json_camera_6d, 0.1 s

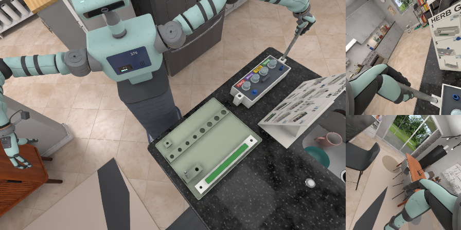R -547 147 668, 13 42 90, 7 90 -43, 81, tips 13 -10 103, 18 89 104, 3 90 105. L 655 -424 884, 11 42 90, -99 15 5, 10, tips 13 -22 105, 20 -44 106, 4 -46 106. Base. Camera 1904, -13 -42 -90
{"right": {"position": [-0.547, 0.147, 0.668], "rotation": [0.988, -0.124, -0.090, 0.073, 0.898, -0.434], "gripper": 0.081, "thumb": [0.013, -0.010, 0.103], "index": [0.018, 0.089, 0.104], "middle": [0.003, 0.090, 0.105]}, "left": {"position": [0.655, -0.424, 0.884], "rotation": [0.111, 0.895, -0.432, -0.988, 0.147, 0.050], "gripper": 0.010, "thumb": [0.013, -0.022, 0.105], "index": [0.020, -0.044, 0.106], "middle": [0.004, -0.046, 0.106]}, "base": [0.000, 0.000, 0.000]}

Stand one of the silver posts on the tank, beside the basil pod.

{"right": {"position": [-0.547, 0.147, 0.668], "rotation": [0.988, -0.124, -0.089, 0.073, 0.898, -0.434], "gripper": 0.081, "thumb": [0.013, -0.010, 0.103], "index": [0.018, 0.089, 0.104], "middle": [0.003, 0.090, 0.105]}, "left": {"position": [0.656, -0.423, 0.888], "rotation": [0.112, 0.899, -0.423, -0.988, 0.147, 0.052], "gripper": 0.000, "thumb": [0.011, -0.037, 0.100], "index": [0.019, -0.040, 0.104], "middle": [0.004, -0.036, 0.101]}, "base": [0.000, 0.000, 0.000]}
